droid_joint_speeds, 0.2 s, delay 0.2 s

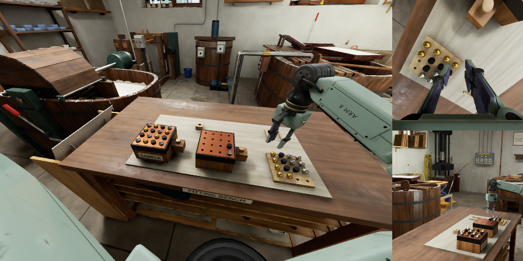R joints 56 106 -74 97 -71 104 -103, 711 -43 122, -1 1 -100, 53 85 0, 32. Torso joints 606. Base. Camera 229 43 485, 66 39 -64, 51 -86 0

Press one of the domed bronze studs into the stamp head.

[0.05, -0.19, -0.17, 0.15, -0.20, -0.18, -0.01, 0.73, 0.006, 0.000, 0.000, 0.00]
